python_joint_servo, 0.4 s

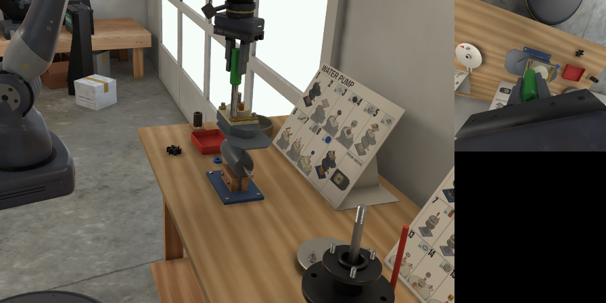R joints 24 34 57 0 89 135, 531 -206 350, -1 0 -100, -36 93 1, 25. Torso joints 501. Base. Camera -101 -1210 700, 47 77 -43, 86 -51 4
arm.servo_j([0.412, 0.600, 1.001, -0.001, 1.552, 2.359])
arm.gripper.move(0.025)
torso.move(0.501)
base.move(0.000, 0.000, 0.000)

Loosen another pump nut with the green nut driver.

arm.servo_j([0.411, 0.600, 1.019, -0.005, 1.531, 1.936])
arm.gripper.move(0.000)
